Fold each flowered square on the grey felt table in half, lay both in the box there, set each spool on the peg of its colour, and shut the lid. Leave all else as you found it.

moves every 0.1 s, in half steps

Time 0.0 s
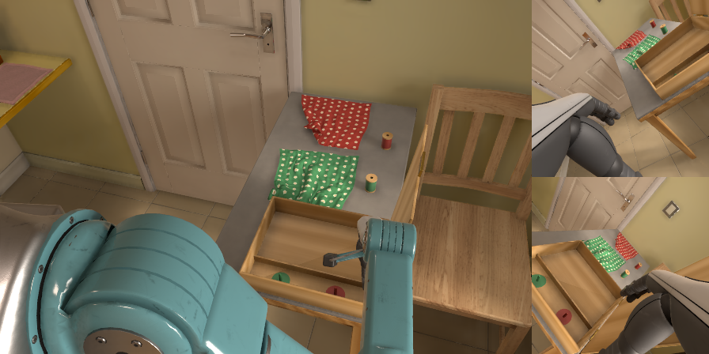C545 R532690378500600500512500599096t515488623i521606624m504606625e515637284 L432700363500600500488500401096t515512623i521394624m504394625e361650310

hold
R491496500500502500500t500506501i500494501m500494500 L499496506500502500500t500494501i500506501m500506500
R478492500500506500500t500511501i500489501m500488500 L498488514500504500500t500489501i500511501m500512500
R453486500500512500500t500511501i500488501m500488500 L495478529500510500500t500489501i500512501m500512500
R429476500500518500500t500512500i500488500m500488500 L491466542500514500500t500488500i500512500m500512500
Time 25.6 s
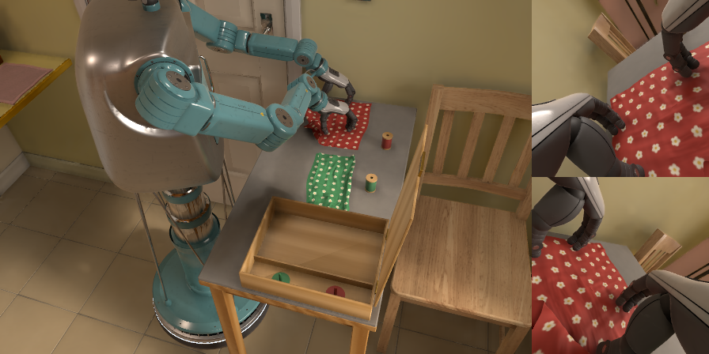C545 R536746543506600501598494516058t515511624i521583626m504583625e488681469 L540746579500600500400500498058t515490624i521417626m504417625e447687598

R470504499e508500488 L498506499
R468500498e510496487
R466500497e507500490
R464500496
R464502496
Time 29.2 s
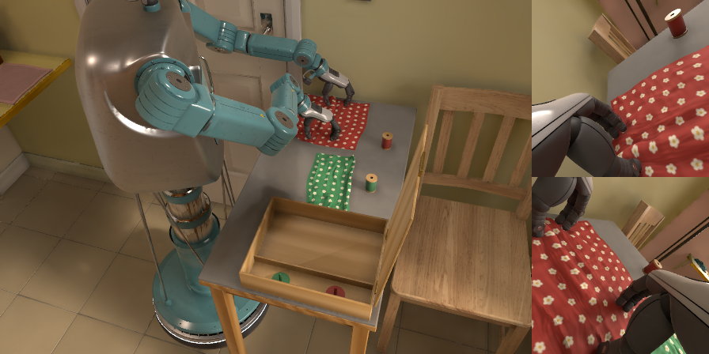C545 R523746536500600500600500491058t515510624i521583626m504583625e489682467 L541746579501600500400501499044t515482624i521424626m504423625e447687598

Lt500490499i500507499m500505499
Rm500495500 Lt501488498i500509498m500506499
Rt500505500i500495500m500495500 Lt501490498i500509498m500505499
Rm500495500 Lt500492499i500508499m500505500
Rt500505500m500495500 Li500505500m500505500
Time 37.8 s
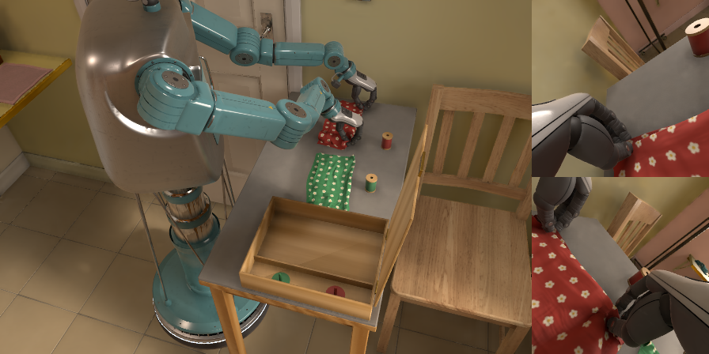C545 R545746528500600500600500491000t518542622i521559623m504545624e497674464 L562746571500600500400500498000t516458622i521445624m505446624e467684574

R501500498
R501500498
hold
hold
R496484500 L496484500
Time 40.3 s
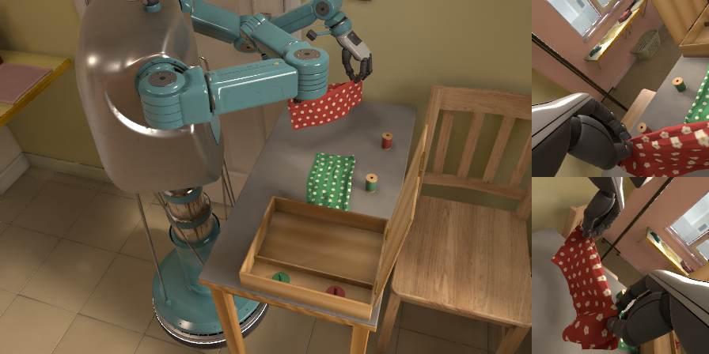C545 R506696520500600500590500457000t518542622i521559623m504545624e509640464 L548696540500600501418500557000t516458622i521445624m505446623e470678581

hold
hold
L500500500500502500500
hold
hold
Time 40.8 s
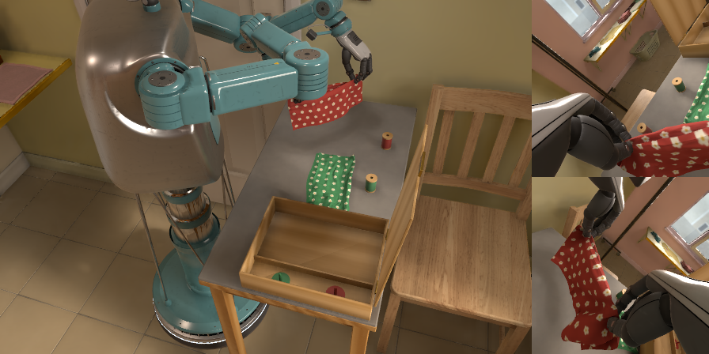C545 R506696520500600500590500457000t518542622i521559623m504545624e509640464 L548696540500600501419500558000t516458622i521445624m505446623e470677581

hold
hold
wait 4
B500500497
B500499488
B499497476
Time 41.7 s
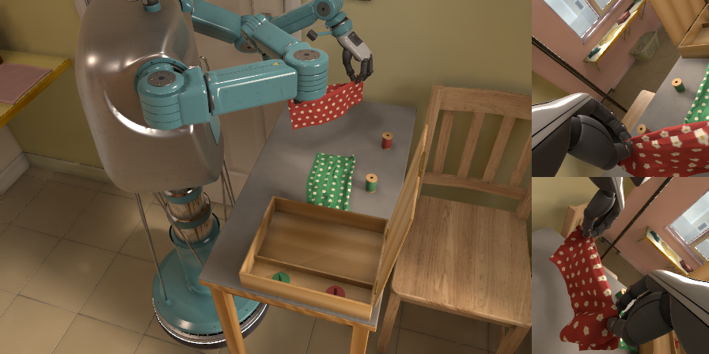C545 R506696519500600500590500456000t518542622i521559623m504545624e509640463 L549696538500600500419500559000t516458622i521445624m505446623e472677580

B499495464
B499494454
R500500500 L501500498 B499493445
B499493437
Rt498503499 B499492431
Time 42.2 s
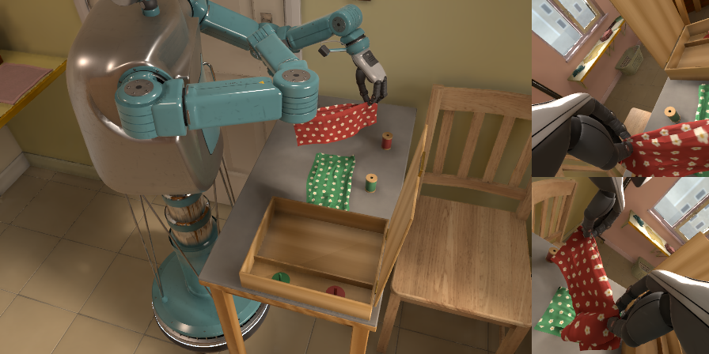C545 R509696498500600500580500440000t518542622i521559623m504545624e501640442 L555696508500600500432500573000t516458622i521445624m505446623e486677564

B499491427
B498491425
B498491425
B498491426
B499492429
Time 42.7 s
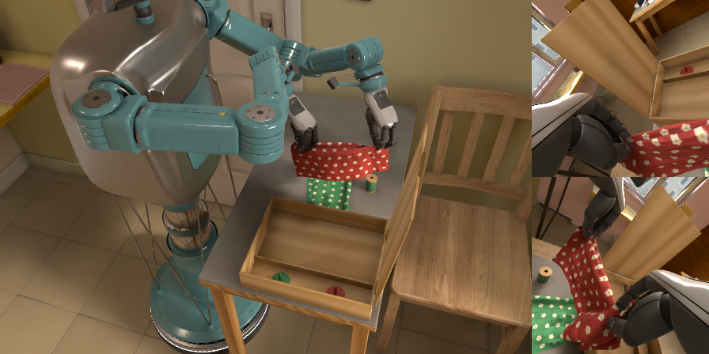C545 R506696465500600500560500420000t518543622i521559623m504545624e482641414 L552696463500600501456500590000t516458622i521445624m505446623e503677535

B499493435
B499493442
B499494450
B499495460
B499497471
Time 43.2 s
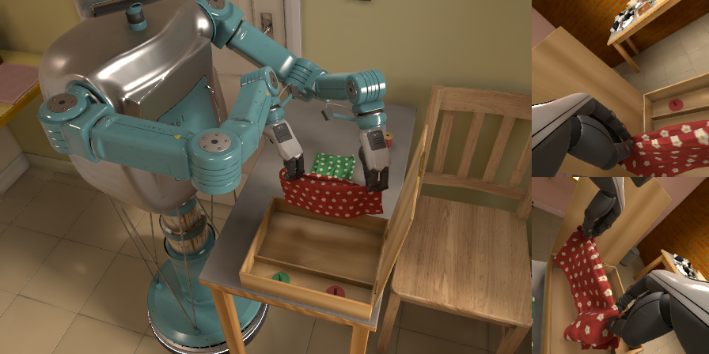C545 R497696443500600500541500409000t518543622i521559623m504545624e464641398 L542696430501600501476500597000t516458622i521445624m505446623e510677512

B500498482
hold
hold
hold
hold
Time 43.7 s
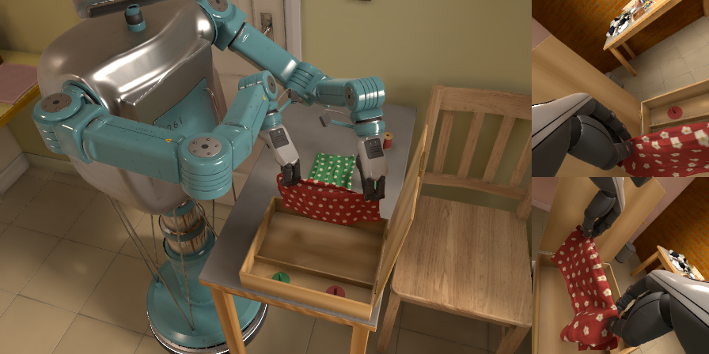C545 R496696440500600500539500408000t518543622i521559623m504545624e461641396 L541696426501600500479500598000t516458622i521445624m505446623e510677508

hold
hold
hold
hold
hold
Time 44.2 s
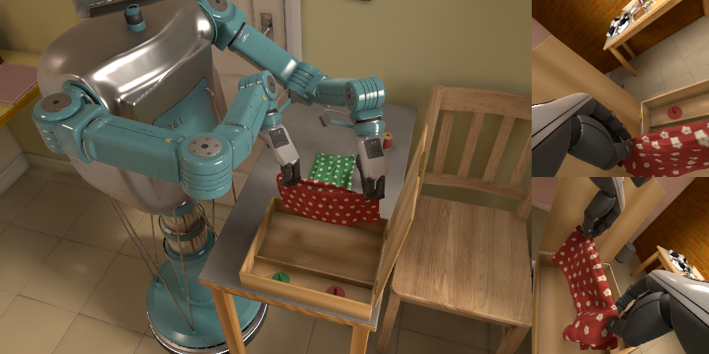C545 R496696440500600500539500408000t518543622i521559623m504545624e461640396 L541696426501600500479500598000t516458622i521445624m505446623e510677508

hold
hold
hold
hold
hold
hold
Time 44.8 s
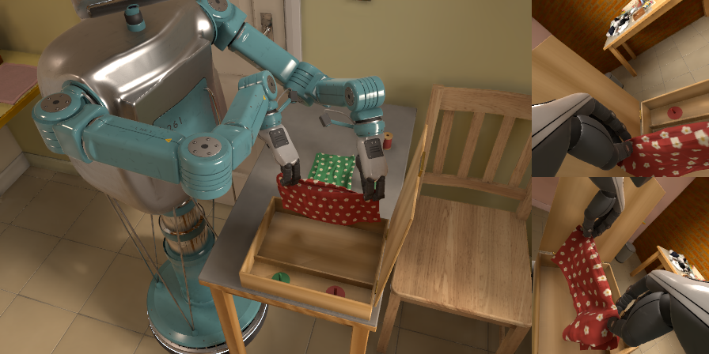C545 R496696440500600500539500408000t518543622i521559623m504545624e461640396 L541696426501600500479500598000t516458622i521445624m505446623e510677508

R500514504 L500514504
R500530509 L498530508
R500550518500502500500 L499550515
R503560526e503546530 L502560523499502502500
R506560538e503556541 L506562538
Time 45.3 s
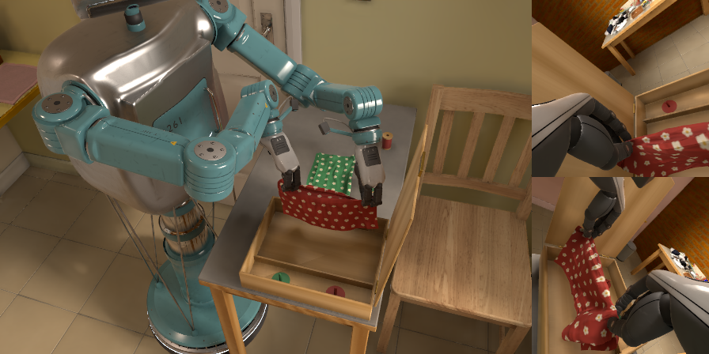C545 R496705443500600500538500407000t518543622i521559623m504545624e462647400 L541705429500600500479500598000t516458622i521445624m505446623e508682513

R509552546e501558549 L509554546
R507548541e495556542 L508548539
R504550524e489554528 L504548524
R496552494e478558500 L496552494
R489554468e468560474 L489554468
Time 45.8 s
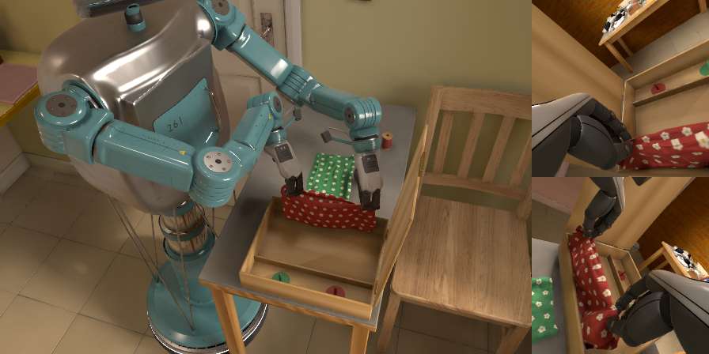C545 R497719450500600500538500407000t518543622i521559623m504545624e460662408 L542719436500600500479500598000t516458622i521445624m505446623e505687520

R482552449e460560459 L482554449
R481550442 L483550443
R482550440 L482548440
R481550442e474508452 L482548440
R480548444e477506456 L480546444
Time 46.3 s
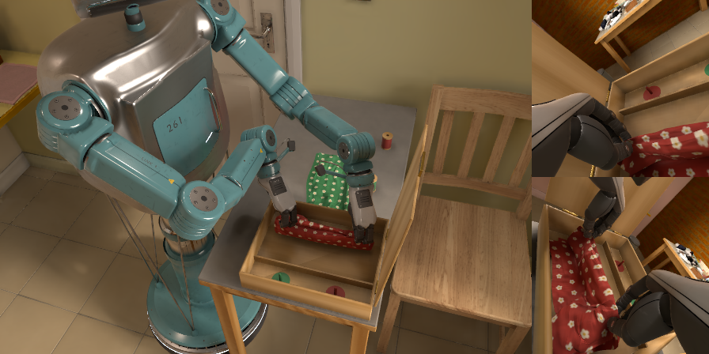C545 R493733436500600500538500407000t518543622i521559623m504545624e450672396 L537733421499600500479500598000t516458622i521445624m505446623e500688508

R483544448 L482542449
R487538458 L487538458
R492530470 L492532470
R493522481 L493524481
R496514489 L496514489
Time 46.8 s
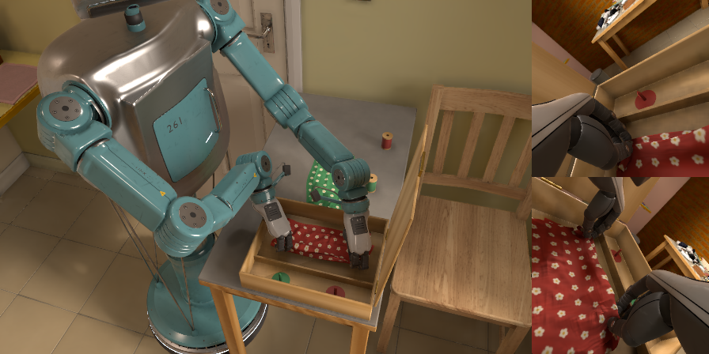C545 R489742426500600500538500407000t518543622i521559623m504545624e445674389 L534742412499600500480500598000t516458622i521445624m505446623e497687498

R498506495 L498506495
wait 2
R500500500
hold
Rt498499500i500500501m500502500 Lt500498500i500502500m500498501
Rt498493502i500502502m500511501 Lt500506502i500496501m499494502
Rt497488503i500503502m500514501 Lt500511502i500492501m499491502
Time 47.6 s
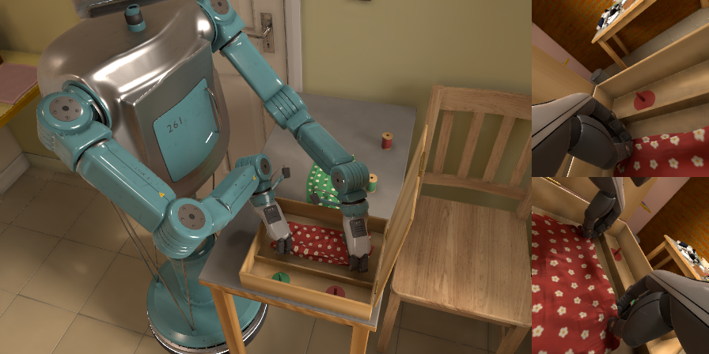C545 R489743425500600500538500407000t517541622i521560624m504548624e445674389 L533743411500600500479500598000t515459623i521445624m505444624e496687497

Rt498488503i500503501m500515501 Lt500511502i500492501
Rt499493501
hold
Lt500501500
L500498500
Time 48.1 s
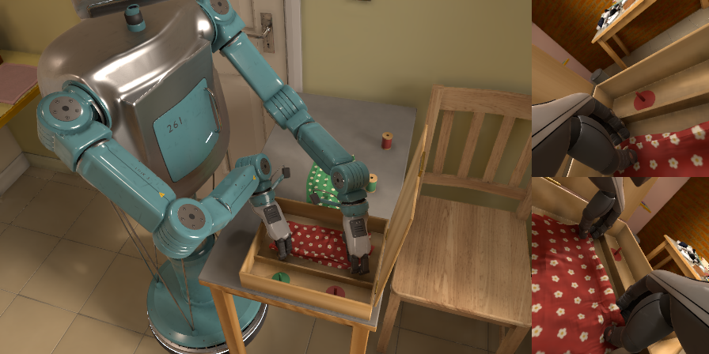C545 R489743425500600500538500407018t515530624i521563625m504563625e445674389 L533743411500600500479500598018t515470625i521437625m504437626e496687497

R499494497 L499492497
R498486495 L498486495
R496478485 L494478484
R491470476 L491470476501500498500
R491456476e498474472 L493456477
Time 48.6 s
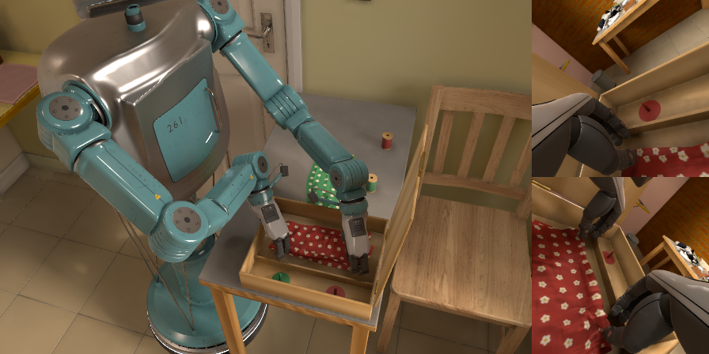C545 R488737422500600500538500407018t515530624i521563625m504563625e444672385 L532737407500600500479500598018t515470624i521437625m504437626e496685495

R496444485t500497500i500503500m500503500e502468477 L495444487500498500500t500502500i500498500m500497500
R501442498499496502500t500492500i500508500m500508500e509470486 L505440509498494499500t500508500i500492500m500492500
R506448512499488502500e513474495 L514448536500488500500i500492500
R514468522500478500500e514480502 L521472568500478500500
R519488529500470500500e513484506 L529490589500468500500e510528582
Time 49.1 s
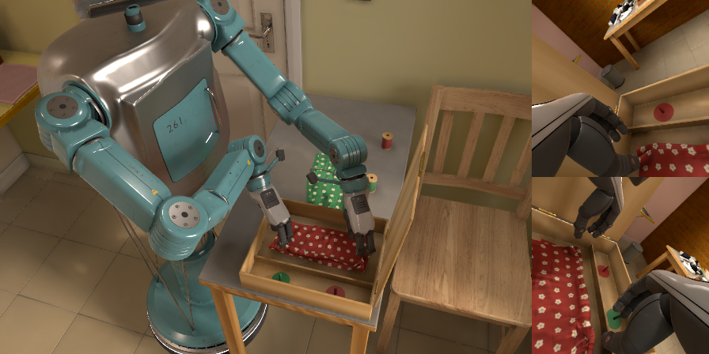C545 R490725423500600500548500412033t515523624i521571625m504571625e446665381 L535725416501600500468501595033t515477624i521429625m504429626e499687501

R522500533500466500500e514486509 L530500601499464502500e508526590
R525502532500464500500 L527502601499464502500e495528584
R527504531500464500500 L524504602502464501500e484530576
R529504532500464500500 L522504603502464501500e480524575
R534502532500464500500 L520504602500462500500e480520575
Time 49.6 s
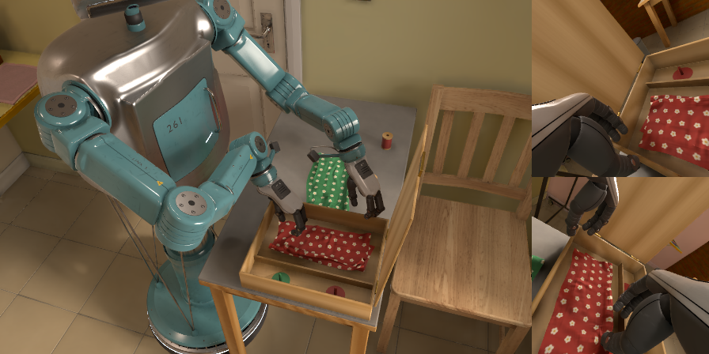C545 R497726432500600499574500433034t515523624i521571625m504571625e449661384 L542726443500600499438501578034t515477624i521429625m504429626e497694524

R538500531500464500500 L518504602500462500500
R540502532500464500500 L514504600502464501500
R542502533501464498500 L511502598502464501500
R543502536503464499500 L506504598500464500500
R546502538502464501500e516486518 L505504597500462500500
